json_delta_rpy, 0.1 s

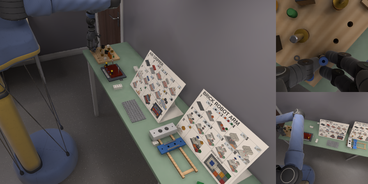R 705 124 42, 1 1 -100, -95 -31 -1, 1, tips 0 -13 176, 15 15 179, -15 6 176. Base. Camera -207 -1364 1004, 54 54 -65, 73 -69 4

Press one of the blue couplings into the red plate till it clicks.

{"arm": {"position": {"x": -1.3, "y": -2.8, "z": 8.4}, "rotation": {"roll": 0.0, "pitch": 0.1, "yaw": 0.5}, "grip": 0.00}}
